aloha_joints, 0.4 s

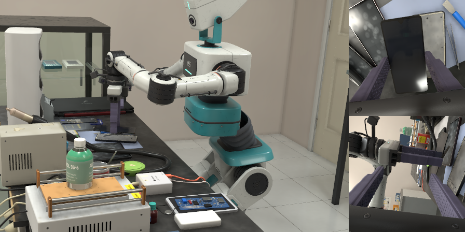R joints 27 58 -37 116 144 -41 11, 409 -56 158, 13 99 0, 0 0 -100, 90. L joints 89 29 -80 100 90 -100 57, 447 99 70, 0 0 -100, -24 -97 0, 70. Torso joints 207. Base. Camera 663 1941 646, -23 -94 -27, -97 22 5
[1.548, 0.499, -1.393, 1.738, 1.578, -1.739, 0.999, 0.55, 0.465, 1.014, -0.646, 2.031, 2.508, -0.724, 0.188, 0.70, 0.207, 0.000, 0.000, 0.000]

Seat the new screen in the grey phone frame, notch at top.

[1.535, 0.415, -1.403, 1.724, 1.562, -1.727, 1.065, 0.51, 0.465, 1.014, -0.646, 2.031, 2.508, -0.724, 0.188, 0.70, 0.207, 0.000, 0.000, 0.000]
